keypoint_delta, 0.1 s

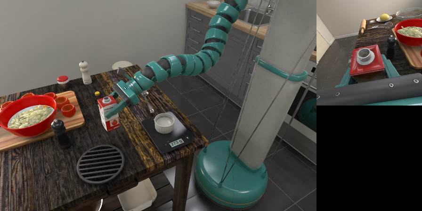R -196 502 602, -77 40 -50, -55 -1 84, 54. Camera 702, 0 62 78, 100 0 0

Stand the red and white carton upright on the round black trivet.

R475489460506500497506501486
